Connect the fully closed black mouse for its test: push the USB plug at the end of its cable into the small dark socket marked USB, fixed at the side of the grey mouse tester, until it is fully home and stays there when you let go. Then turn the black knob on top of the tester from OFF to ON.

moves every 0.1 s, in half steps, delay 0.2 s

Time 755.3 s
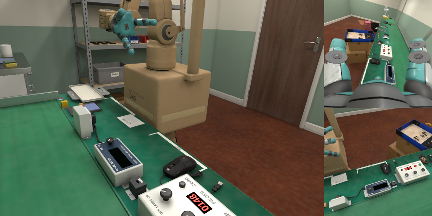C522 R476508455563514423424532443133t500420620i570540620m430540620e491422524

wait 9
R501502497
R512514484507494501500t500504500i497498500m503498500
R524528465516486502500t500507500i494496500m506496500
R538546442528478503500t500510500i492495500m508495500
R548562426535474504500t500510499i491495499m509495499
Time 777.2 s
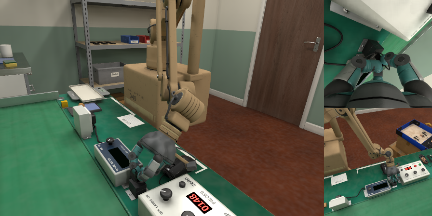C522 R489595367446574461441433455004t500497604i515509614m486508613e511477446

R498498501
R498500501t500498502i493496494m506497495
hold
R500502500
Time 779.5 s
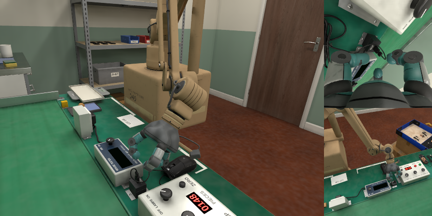C522 R492586369448577463439436454041t500469609i527516609m473516610e511468451

R453482558521502469500
R448490560521502469500
R442498563521502469500
R439506564521502469500
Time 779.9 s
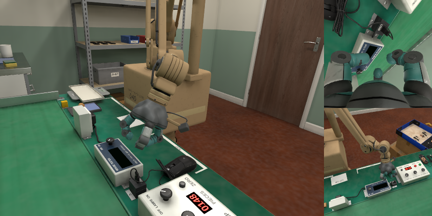C522 R485578381463589474428455448041t500469610i527516609m473516610e503455459

R434514564520502471500
R434520564518502472500
R442520556516502476500
R450516546513500481500
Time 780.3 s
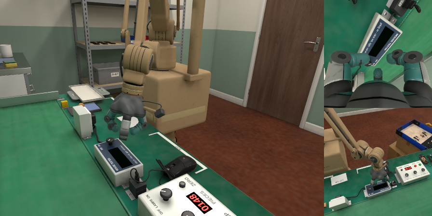C522 R472579394483598488420479444041t500469610i527516609m473516610e491451463

R462512534511500486500
R472510525509500490500
R484506514
hold
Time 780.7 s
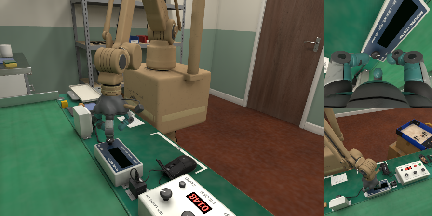C522 R462583404498600498418497443041t500469610i527516609m473516610e481452464

hold
hold
R501510502500502500500
R503522501
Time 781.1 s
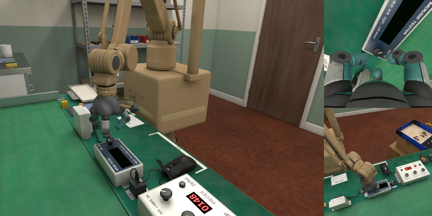C522 R460584406500600499418500443041t500469610i527516609m473516610e479453464

R502530499
R502532499502500499500
R501530502
R501524502
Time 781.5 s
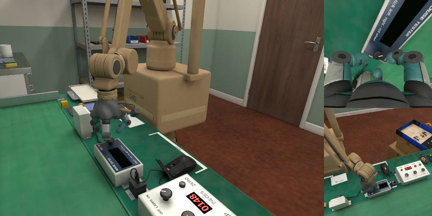C522 R460588406500600499417500444041t500469610i527516609m473516610e478456462

R500518500
R500512500
R500506500
hold
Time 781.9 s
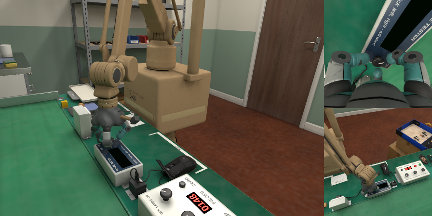C522 R460593406500600500417500444041t500469610i527516609m473516610e477460459

hold
Rt500503500i497498500m503498500
Rt500505500i496498500m504497500
Rt500505500i496498500m505497500
Rt500505500i496498500m505497500
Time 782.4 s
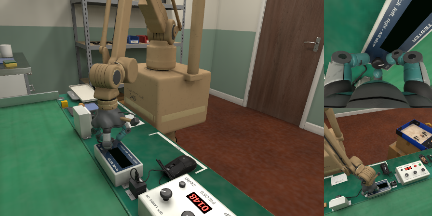C522 R460594406500600500417500444037t500472610i525515610m475515610e477461458

Rt500505500i496497500m505497500
Rt500505500i496497500m505497500
Rt500505500i495497500m506497502
Rt500500499i495497502m500500499
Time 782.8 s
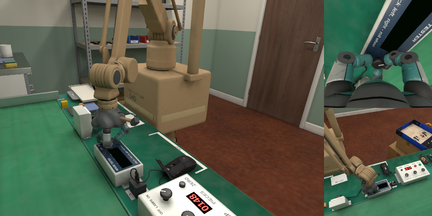C522 R460594406500600500417500444027t500477610i521512610m479512610e477461458

Rt500501499i499499499m502499498
Rt500504496i496498495m506497494
Rt500507495i493496492m510494492
Rt500506496m509495493
R501500502501516502500i494496495
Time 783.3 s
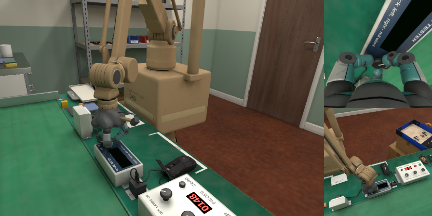C522 R460594406500600500417500444023t500478609i519511610m481511610e477461458

R500500500501540502500
R500500500500568500500i493496495
R501500502500590500500t500506496i493496494m510494492
R501500502500602500500t500507495i492495493m510494491
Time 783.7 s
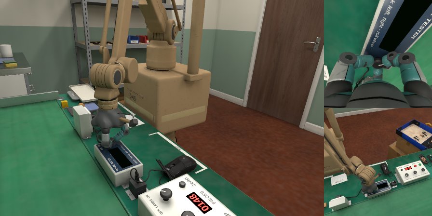C522 R460594406500600501411500455021t500479609i518511609m481511610e477461458

R502500499500604500500i491495492m511493490
R502500499498602501500
R500500500498600501500
R501500502500592500500
